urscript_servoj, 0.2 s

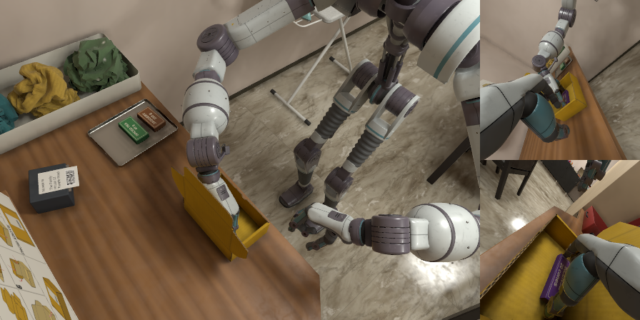R joints 73 27 -66 86 73 -55 -51, 744 34 808, 25 0 -97, -2 100 0, 82, tips 21 -11 152, 21 129 153, 9 55 79. L joints 36 52 -15 113 88 -63 -61, 629 255 944, 35 -16 -92, -13 97 -22, 28, tips 21 -25 153, 22 -91 154, 9 -55 93. Torso joints 495. Base. Camera 1103 406 1895, -43 -38 -82, -76 64 10
servoj([1.2660, 0.4798, -1.1462, 1.4936, 1.2828, -0.9649, -0.8847]) # right
rq_move(79) # right
set_thumb([0.021, -0.011, 0.152]) # right
set_index([0.021, 0.129, 0.153]) # right
set_middle([0.009, 0.055, 0.079]) # right
servoj([0.6313, 0.9126, -0.2577, 1.9784, 1.5341, -1.1057, -1.0697]) # left
rq_move(195) # left
set_thumb([0.021, -0.025, 0.153]) # left
set_index([0.022, -0.091, 0.154]) # left
set_middle([0.009, -0.055, 0.093]) # left
set_torso([0.495])
set_base([0.000, 0.000, 0.0000])

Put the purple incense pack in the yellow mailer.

servoj([1.3050, 0.5060, -1.1508, 1.5615, 1.2856, -0.9961, -0.8225]) # right
rq_move(85) # right
set_thumb([0.021, -0.008, 0.153]) # right
set_index([0.021, 0.126, 0.153]) # right
servoj([0.6325, 0.9143, -0.2556, 1.9822, 1.5344, -1.1058, -1.0672]) # left
set_thumb([0.022, -0.025, 0.153]) # left
set_middle([0.009, -0.055, 0.092]) # left
set_torso([0.494])
set_base([0.000, 0.000, -0.0003])
